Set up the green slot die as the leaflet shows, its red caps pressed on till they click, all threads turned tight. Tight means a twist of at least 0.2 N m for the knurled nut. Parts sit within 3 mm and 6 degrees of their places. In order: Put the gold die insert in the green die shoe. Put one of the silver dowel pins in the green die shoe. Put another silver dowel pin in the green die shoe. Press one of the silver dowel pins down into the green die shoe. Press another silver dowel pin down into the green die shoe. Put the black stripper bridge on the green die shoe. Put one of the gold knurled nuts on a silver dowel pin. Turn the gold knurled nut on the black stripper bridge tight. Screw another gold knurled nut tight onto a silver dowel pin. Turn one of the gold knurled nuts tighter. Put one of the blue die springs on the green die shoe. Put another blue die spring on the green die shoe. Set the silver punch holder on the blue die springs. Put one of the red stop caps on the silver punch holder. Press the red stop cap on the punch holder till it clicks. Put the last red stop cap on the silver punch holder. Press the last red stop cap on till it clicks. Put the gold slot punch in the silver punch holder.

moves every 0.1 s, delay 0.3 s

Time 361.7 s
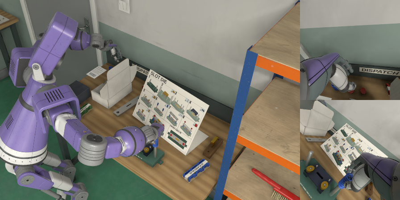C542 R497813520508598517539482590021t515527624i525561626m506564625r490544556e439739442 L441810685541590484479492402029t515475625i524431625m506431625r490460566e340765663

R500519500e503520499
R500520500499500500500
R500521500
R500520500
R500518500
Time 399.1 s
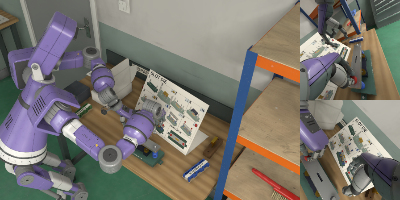C542 R499807534504599488530510595053t515513625i524580626m506581625r490540566e452771456 L463822547498600500401498515001t513464624i524444625m506451622r490459565e412763621

R501500501 L500494505t502510501i501487501m501481504r500500501
R495497504500499502500 L502482517t501520501i501481500m501473503r500500503
R486494509501498503500 L502473531t500520501i500482500m500478501e487480526
R477491515501498505500 L502473541e481479532
R471489519501497507500 L503475545i499496500e477483534
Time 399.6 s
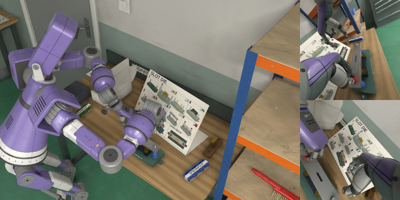C542 R499807534504599488530510595053t515513625i524580626m506581625r490540566e452771456 L463821548497600501401497515006t515463624i524441626m506445624r490459564e412763621

R468488522501497509500 L504478546e476486531
R466488522501497509500 L504478546500500500500e474486530
R466487521501496509500 L504477548e473486527
R469489519501496508500 L503478547500500500500e474489523
R476491516501497506500 L504477547e474489521
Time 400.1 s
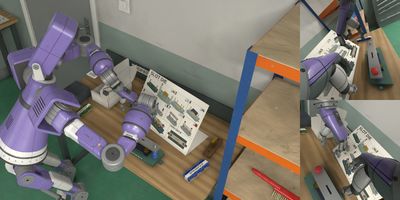C542 R486802542494599490524511596053t515513625i524580626m506581625r490540566e455772460 L464808569497600500401497515045t515483625i524423626m506423625r490459566e401754638

R484495511500498505500 L504479547500500500500e474491519
R493497505 L504477546e477491515
R498499501 L504477547e478491513
L504478548
L504478547
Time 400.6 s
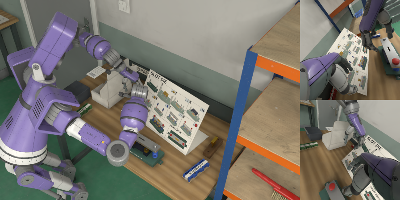C542 R471797552482598491517513598053t515513625i524580626m506581625r490540566e458775467 L466795595498600500401498515046t515483625i524423626m506423625r490459566e387747650

L503478547
L503478546500500499500
L503479548
L502482549
L499486550e494495502
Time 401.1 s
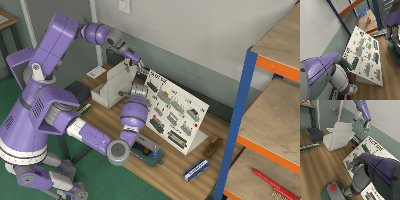C542 R471796552481598490517513598053t515513625i524580626m506581625r490540566e458775467 L468783621498600500401498515046t515483625i524423626m506423625r490459566e377744655

L496491550
L492499550
L488510548
L484518545
L482528538
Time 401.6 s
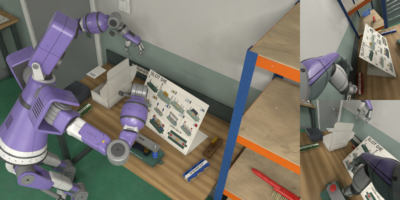C542 R471796552481598491517513598053t515513625i524580626m506581625r490540566e458774467 L468773649499600500401499515046t515483625i524423626m506423625r490459566e373742657

L482537530
L485543524e482517505
L489547518500500499500e486519504
L491549513e489521502
L493551510e493521500
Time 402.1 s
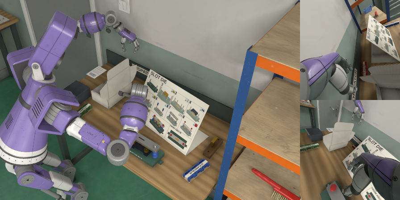C542 R471796552481598491517513598053t515513625i524580626m506581625r490540566e458774467 L459786671499600500401499515046t515483625i524423626m506423625r490459566e366750660

L495551508e498520499
L496552506
L498551503
L499550502
L499546501
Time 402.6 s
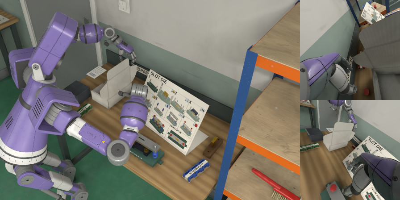C542 R471796552481598490517513598053t515513625i524580626m506581625r490540566e458775467 L454813678500600500401500515046t515483625i524423626m506423625r490459566e362761661

L499537501
L500526500
L500513500
hold
hold
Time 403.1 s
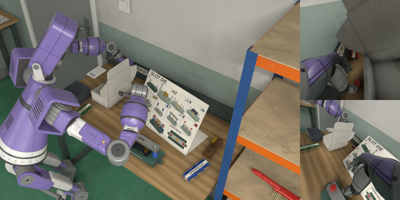C542 R471796552481598490517513598053t515513625i524580626m506581625r490540566e459775467 L454838679500600500401500515046t515483625i524423626m506423625r490459566e364773658

L499504501t500495500i500503500m500503500
L499508502t500493500i500505500m500505500
L499512502i500506500m500505500
L500512502t500495500i500506500m500505500
L500512501t500495500i500506500m500505500
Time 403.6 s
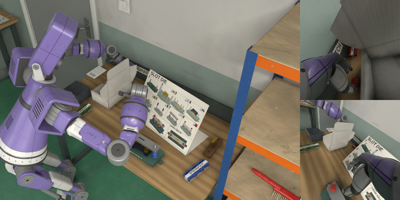C542 R471796552481598490517513598053t515513625i524580626m506581625r490540566e459775467 L453843680500600500401500515042t515481625i524424626m506424625r490459566e365775657

L500509500i500506500m500505500
L500505500t500495500i500506500m500505500
Lt500495500i500506500m500505500
Lt500495500i500506500m500505500
Lt500500499i500501500m500505500
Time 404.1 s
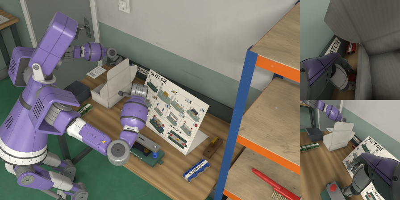C542 R471796552481598490517513598053t515513625i524580626m506581625r490540566e459775467 L453849680500600500401500515025t515473625i524434626m506432625r490459566e367779655

Lt501495498i499503499m500502499
Lt501488497i499506498m500503498r500500498
Lt502481495i499508497m500505497r500500497
Lt502481495i499509497m500506497
Lt502483495m500507497r500500497
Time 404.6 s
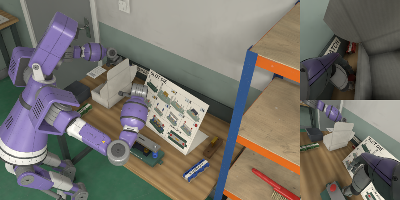C542 R471796552481598490517513598053t515513625i524580626m506581625r490540566e459775467 L453849680500600500401500515021t515472624i524437626m506437626r490459566e367779655

Lr500500497
L500498500e499495501
L500489500r500500497
L500477500
L500465500500502500500
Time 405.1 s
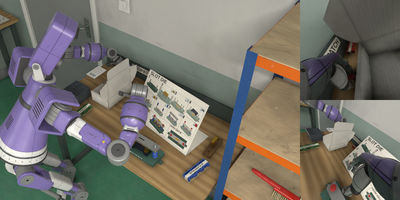C542 R471796552481598490517513598053t515513625i524580626m506581625r490540566e459775467 L453849680500600500401500515018t515470624i525437626m506436625r490459561e367779655

L500454500500504500500r500499497
L500451500500505500500
L500449500500505500500e497476506
L500447500500505500500r500499499e498474505
L499447498500505500500
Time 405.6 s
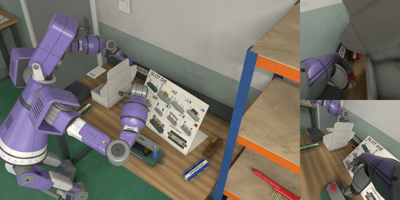C542 R471796552481598490517513598053t515513625i524580626m506581625r490540566e458775467 L453832680500600500402500519018t515470624i525437626m507436625r490459558e364771659

L496449493499506500500
L493452488499506500500
L489454481500506500500
L485458475500505501500
L482463469500505501500e480484504
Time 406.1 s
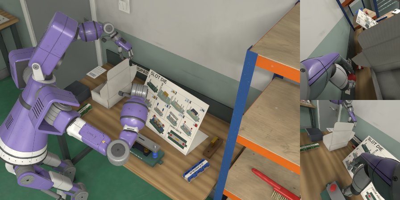C542 R471797552481598490517513598053t515513625i524580626m506581625r490540566e458774467 L452803678501600500404500529018t515470624i525437626m507436625r490458556e362759661

L480469465499505500500e477486503
L480472461499505500500
L481475459499505500500
L485479456499506501500
L490481453499506501500
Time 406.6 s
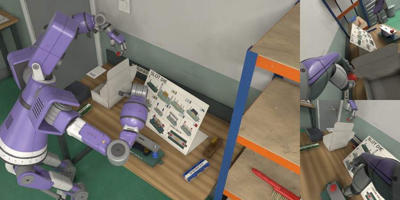C542 R471796552481598491517513598053t515513625i524580626m506581625r490540566e458774467 L443782662501600501407500538018t515470624i525437626m507436625r490458556e352751663

L496485451500508500500
L501490450500510500500e511493499
L507495448499510500500e519493498
L511499449499510500500e526495496
L512502451499509501500e528496495
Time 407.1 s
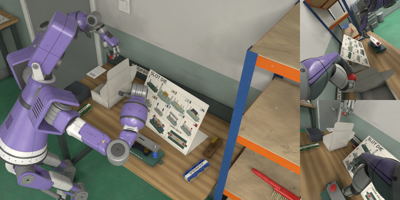C542 R471796552481598490517513598053t515513625i524580626m506581625r490540566e458774467 L437772637500600501413500550018t515470624i525437626m507436625r490458556e348747664

L511505456499508500500
L508511469500508500500
L504514484500506500500
L502511494499503500500
hold
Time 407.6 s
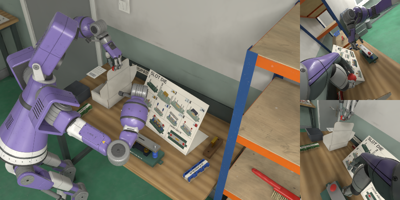C542 R471797552481598490517513598053t515513625i524580626m506581625r490540566e459775467 L443773611500600500423500564018t515470624i525437626m507436625r490458556e361744661

L500500500t503484495i498510497r499499499
hold
hold
B500498500
B501495500
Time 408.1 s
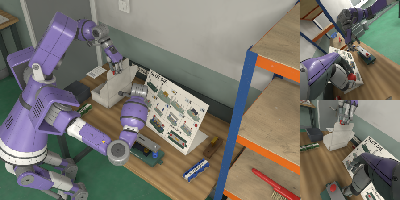C542 R471796552481598490517513598053t515513625i524580626m506581625r490540566e459775467 L443776608500600500426500567018t515470624i525437626m507436625r490457556e364746661

B502491500
B502487500
B503483500
B504480500
B504477500
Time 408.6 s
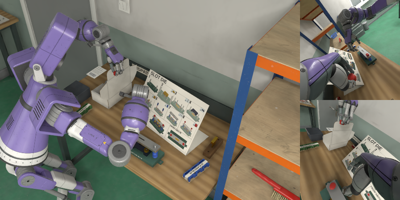C542 R472796550481598490517513598053t515513625i524580626m506581625r490540566e460775465 L445776606500600500426500567018t516470624i525437626m507436625r489457555e366746659

B504474500
B505471500
B505470500
B506467500
B506465500
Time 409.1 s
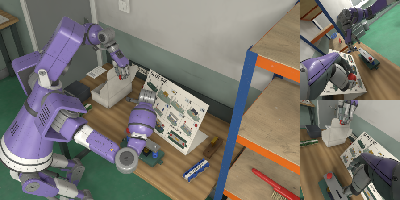C542 R481796540481598490517513598053t515513625i524580626m506581625r490540566e468775457 L453776597500600500426500567018t516470624i525437626m507436625r489457555e373746650

B506464500
B506464499
B507463499
B507462500
B507462501
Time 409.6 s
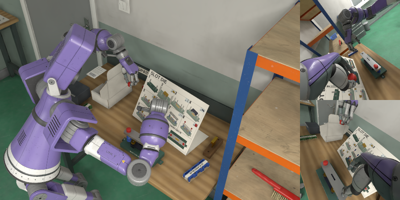C542 R493796526481598491517513598053t515513625i524580626m506581625r490540566e480775443 L466776582500600500426500567018t516470624i525437626m507436625r489457555e386746636

B506462500
B506463500
Lt501484496 B506464500
B506466500
B506467500
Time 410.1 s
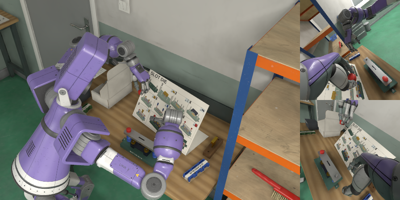C542 R507796510481598490517513598053t515513625i524580626m506581625r490540566e494775427 L480776566500600500426500567018t516470624i525437626m507436625r489457555e400746621

B505470500
B505472500
B504476500
B504479500
B503482500
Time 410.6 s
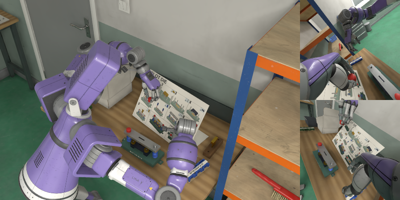C542 R519797496481598491517513598053t515513625i524580626m506581625r490540566e506775413 L492776553500600500426500567018t515470625i525438626m507436625r489457555e412746606

B503485500
B502489500
B501492500
hold
hold
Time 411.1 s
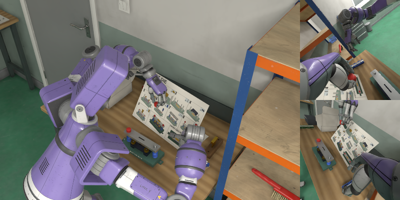C542 R526797488481598491517513598053t515513625i524580626m506581625r490540566e514775404 L499776545500600500426500567018t515470625i525438626m507436625r489457555e420746598

hold
hold
hold
L500501499
L499508495500501500500
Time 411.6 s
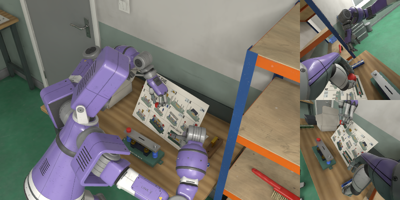C542 R527796488481598490517513598053t515513625i524580626m506581625r490540566e515775403 L500776544500600500426500567018t515470625i525438626m507436625r489457555e421746596

L499517490500502500500
L498527484500503500500
L498535479500505500500t502483495m500506499
L497539477500506500500
L497540476500506500500e509516497
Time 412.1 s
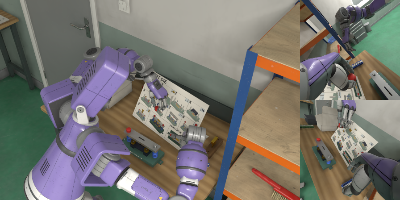C542 R527796487481598490517513598053t515513625i524580626m506581625r490540566e515775403 L499781541500600500427500568018t515470625i525438626m507436625r489457555e421748596

L497542475500506500500e510517496
L497542475500507499500e512519494
L497540476500507499500
L497537479500505500500
L498530487500503500500
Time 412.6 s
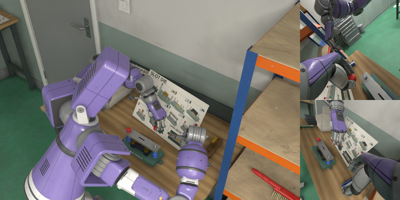C542 R527796487481598490517513598053t515513625i524580626m506581625r490540566e515775403 L498803528500600500435500576018t515470625i525438626m507436626r489457555e426757595

L499523495
L500511499
Lt503483495i497510497m499507497
hold
hold
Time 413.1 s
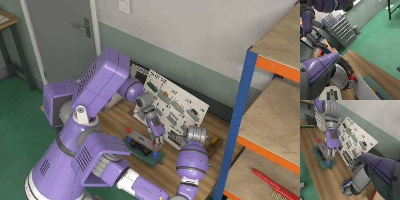C542 R527796487481598490517513598053t515513625i524580626m506581625r490540566e515775403 L497820520500600500441500580018t515470625i525438626m507436626r489457555e431767592

L500500501501500500500
L500501501502500500500
L500502500
L500503500
L500504500
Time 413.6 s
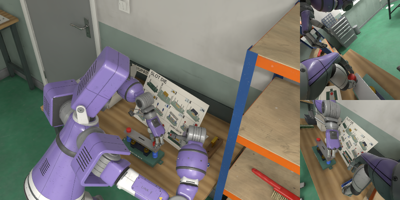C542 R527796487481598490517513598053t515513625i524580626m506581625r490540566e515775403 L497820521500600501441499580018t516470625i523437626m506437625r489457555e431767592

L500504500
L500506500
L500508500
L500506500t501483495m500506498
hold
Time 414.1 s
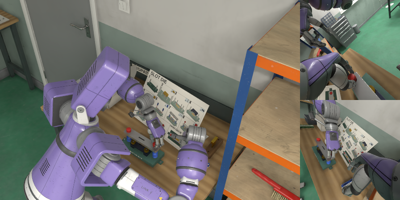C542 R527796487481598490517513598053t515513625i524580626m506581625r490540566e515775403 L497822521500600502441498580018t516470625i523437626m506437625r489457555e431768591

hold
hold
Lt500492498i499505499m500503499
L500501500t501500500i500501500m500501500
Lt500501500i500499500m500499500
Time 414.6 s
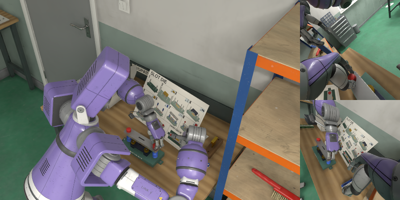C542 R527796487481598490517513598053t515513625i524580626m506581625r490540566e515775403 L497824521500600502441498580018t515470625i523437626m506437625r489457555e431769591

L500500500t500502500i500498500m500498500
L500499501t500502500i500498500m500497500
L500497500t500502500i500497500m500497500
L500495499t500503500i500497500m500497500r500502504
L500493499i500498499r500501505
L500492499t500501499r501501505
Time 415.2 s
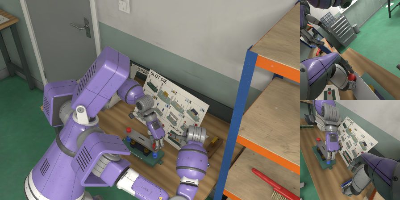C542 R527796487481598490517513598053t515513625i524580626m506581625r490540566e515775403 L497824521500600502441498580024t515473625i524434626m506434626r489457555e431769591

L500492500r501501506
L500495500
Lr500501504
hold
Lr500501502
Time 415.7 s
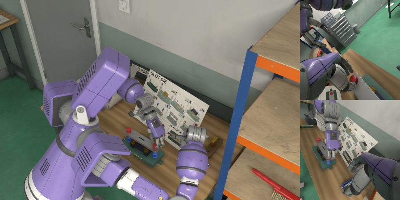C542 R527796487481598490517513598053t515513625i524580626m506581625r490540566e515775403 L497820520500600502441498580028t515475624i524432625m506431626r490458561e431767591

Lt500498500i500502500m500504499
Lt500496500i500504500m500506499
L501501500i500504500
Lt500497500i500504500m501504500
L500501500t500497500i500504500m501504500
L499502500t500497500i500504500m500504500
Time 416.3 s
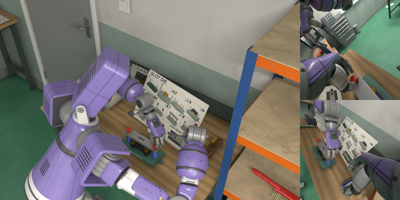C542 R527796487481598490517513598053t515513625i524580626m506581625r490540566e515775403 L497820520500600502441498580024t515473624i524434625m506435625r490460566e431767591

L499503500t500497500i500504500m500504500
L500507500t500497500i500504500m500504500e500500500
L500511500t500497500i500505500m500504500
L500514501t500496500i500505500m500503501
L499517502i500505500
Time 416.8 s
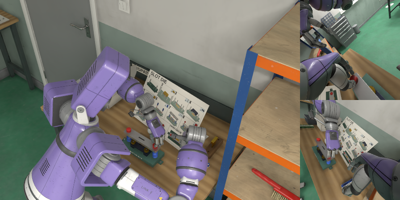C542 R527796487481598490517513598053t515513625i524580626m506581625r490540566e515775403 L497821520500600502441498580013t515469624i524440625m506441625r490460566e431768591

L498517503t500495500i500505500m500502502
L498517503i500499500
Lt500494500
Lt500492500m500502502
R502501502t500497500i500503500m500503501 L498516504
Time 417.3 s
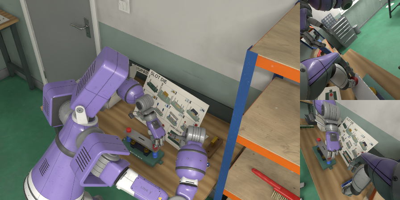C542 R527796487481598491517513598053t515513625i524580626m506581625r490540566e515775403 L498822519502600502441500580007t515468625i524446626m506446623r490460566e432768591

R508504508500502499500 L498506504t500490499
R515507515500504498500m500503500 L498496506t500486496i499505499m500502500r500500499
R522511523501506497500 L496486520498495502500t503469486i497516494m499511494r500500498
R527515528501508496500 L492479536497490503500r500500497
R529517532501510496500 L488480545497486504500t503477489r500500497e463485515
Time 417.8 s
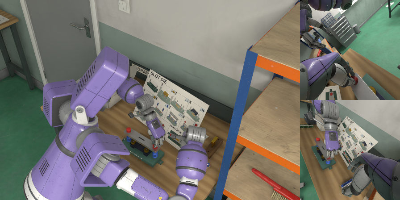C542 R528797488482598491518513597056t515511625i524582626m506583626r490540566e515775404 L497822520501600503441498580003t515464626i524444626m506448624r490460566e432767591

R531518533501510496500 L488485547497484505500t502478489i496512495m498510494r500500497e463486512
R533519534501510495500 L489486550496484506500t502477488m498511494r500500497e462489510
R532519534501510495500 L489487551496484506500t503476487i495513494r500499498e465491507
R532520534501510495500 L488487553497484506500t503476487i496514494m500511494r500499498e466491505
R532519534501510495500 L487486553498486505500t503479489i497513494m500509495r500499497
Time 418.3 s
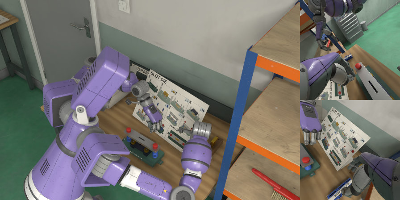C542 R543805504486599494533510594058t515510625i524583626m506584625r490540566e519781418 L492813539495600497426498567000t516453622i525448625m506450624r490460563e416761597

R532519533501510495500 L488487550498488504500t502488494i499509496m500504498
R532519533501510495500 L489489546498489504500t500496498i499504498m499500500r500499497
R530518532502509495500 L491491537498491503500t498504500i500501500m499497502r500499497
R529517531502508495500 L493493527499493502500r500499499
R523514524501507496500 L496497514m500498501r500500501
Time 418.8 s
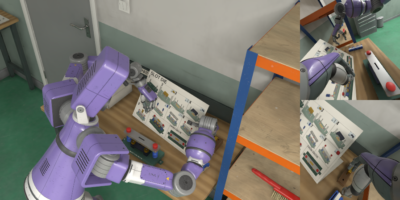C542 R561816522493600497551506586058t515510625i524583626m506584625r490540566e521784437 L485805567487598488411494545000t517452622i524447625m506452623r490459558e399757600

R515509516500505497500 L500499504r500500503
R508506508500503498500 L500500500500500501500
Lr500500502
hold
Lr500501501
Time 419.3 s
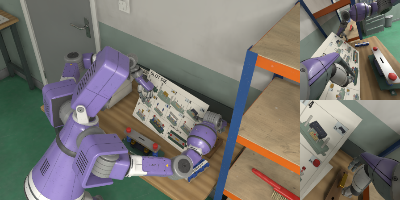C542 R574823537499600499562501578058t515510625i524583626m506584625r490540566e520783455 L482802579485598485407492535000t516456622i524447626m505450624r490458558e394756599

R501501500
R501506501 Lt499500500i499501499
R500511501501499499500 Li499502499
R500509500 Lm501500500
hold
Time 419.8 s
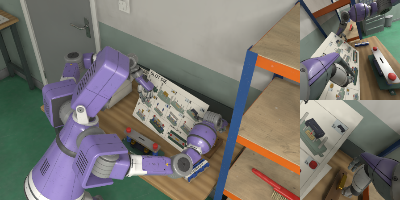C542 R575824537500600499563501578058t515510625i524583626m506584625r490540566e519783456 L482802579485598485407491535000t515456622i524447626m505449625r490459560e394756600

R500500500
hold
hold
hold
R500504500
R500509500
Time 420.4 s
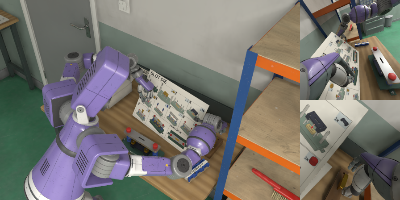C542 R575827537501600500562499578058t515510625i524583626m506584625r490540566e519784456 L482802579485598485407491535000t515456622i524448625m506449625r490459560e394756599

R500513500
R500514500
R500512500
R499510500
hold
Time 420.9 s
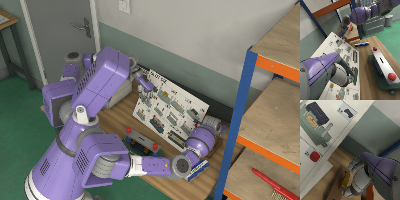C542 R575831537500600500562500578058t515510625i524583626m506584625r490540566e518785456 L482802579485598485407491535000t515456622i524448625m506449625r490459560e394756599

R500502500
hold
R500500500500500501500
hold
hold
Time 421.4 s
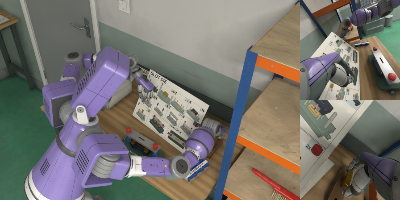C542 R575835537501600500562499578058t515510625i524583626m506584625r490540566e517787457 L482802579485598485407491535000t515456622i524448625m506449625r490459560e394756599

Rt500503500i500498500m500497500
Rt500505500i500495500m500495500
Rm500495500
Rt500504500i500495500m500495500
Rt500504500i500494500m500495500
Rt500504500i500494500m500495500
